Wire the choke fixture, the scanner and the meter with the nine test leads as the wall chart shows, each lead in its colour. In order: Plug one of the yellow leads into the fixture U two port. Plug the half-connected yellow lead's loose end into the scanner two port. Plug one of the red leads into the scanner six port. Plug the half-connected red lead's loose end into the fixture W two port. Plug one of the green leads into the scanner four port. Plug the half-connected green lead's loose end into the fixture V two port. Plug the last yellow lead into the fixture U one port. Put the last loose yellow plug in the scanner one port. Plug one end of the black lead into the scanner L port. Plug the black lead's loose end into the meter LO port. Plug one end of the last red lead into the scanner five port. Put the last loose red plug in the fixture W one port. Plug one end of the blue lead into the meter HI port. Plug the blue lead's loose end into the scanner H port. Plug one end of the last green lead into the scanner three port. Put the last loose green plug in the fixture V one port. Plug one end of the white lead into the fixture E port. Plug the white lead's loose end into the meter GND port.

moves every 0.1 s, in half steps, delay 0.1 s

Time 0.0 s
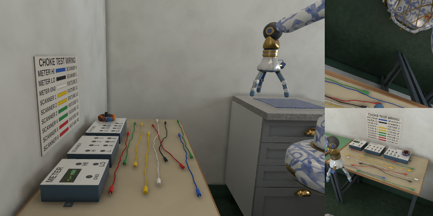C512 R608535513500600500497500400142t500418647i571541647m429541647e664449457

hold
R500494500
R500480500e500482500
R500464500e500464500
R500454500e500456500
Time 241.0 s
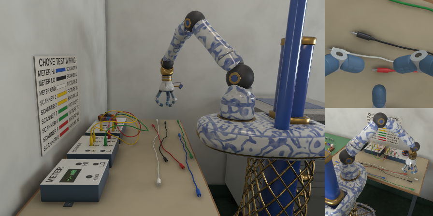C512 R505578607500600497485497401038t500473633i524514632m477514633e533466552

R502568505502486501500
R498546499
R499526497
R501512498
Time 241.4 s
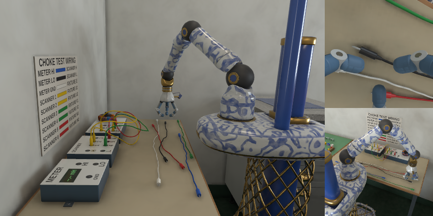C512 R505591609500600498494498400038t500473633i524514632m477514633e531472557

hold
hold
hold
R497502501
R496504503
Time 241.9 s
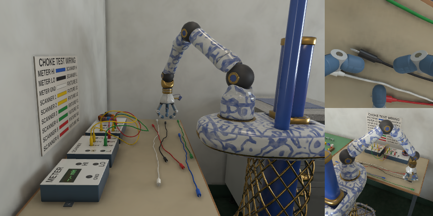C512 R506592609500600498494498400038t500473633i524514632m477514633e531472557

R497508505500498500500
R497508505
R498508504
R498508504
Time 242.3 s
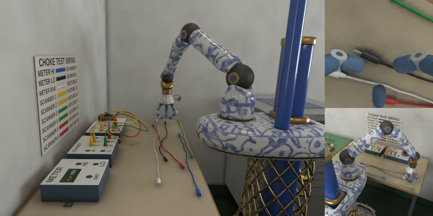C512 R505594610500600498495498400038t500473633i524514632m477514633e530474558

R497508505
R497508505500498500500
R497508505
R498508504
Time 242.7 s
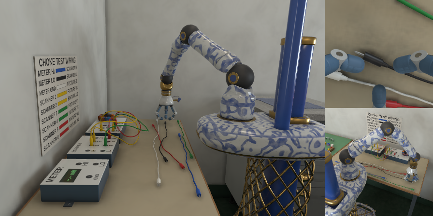C512 R504596611500600498495498400038t500473633i524514632m477514633e530476559

R498508504
R497510505
R498510504500498500500
R499510502
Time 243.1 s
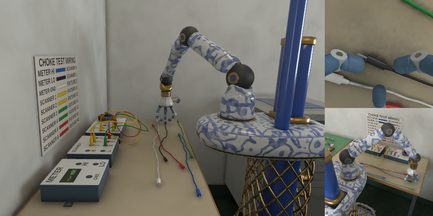C512 R504598612500600498496498400038t500473633i524514632m477514633e529478560

R500510500
R500510500
R500510500
R500510500
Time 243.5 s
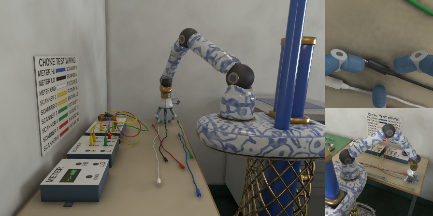C512 R504600612500600498496498400038t500473633i524514632m477514633e529479561

R501510498
R501510498
R499512497
R500498500
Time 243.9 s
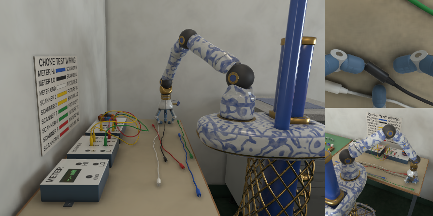C512 R504602612500600498496498400038t500473631i524514632m477514633e529480562

R499496497
Rt500500502
hold
hold
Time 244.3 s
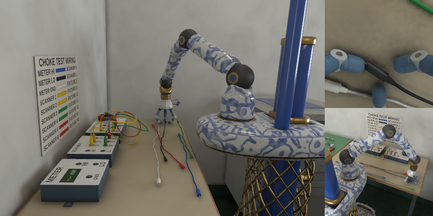C512 R504601612500600498496498400038t500473632i524514632m477514633e529480561

hold
R499504497504500500500t500504500i497498500m503497499
R500508496508500502500t500505500i496498501m504497500
R498508495506502501500i496498500m504497500
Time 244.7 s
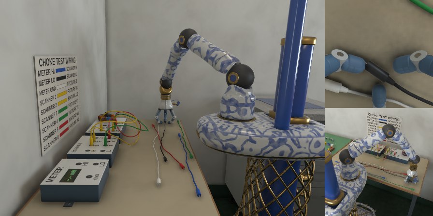C512 R504602612500600502496502400034t500475632i522512632m479512632e528479560

R498508495504502500500t500498500i496498500m504498500
R499508497505502498500i496497500m505498500
R500508496507500499500i496497500m505498500
R499506497504500500500i496497500m504497500
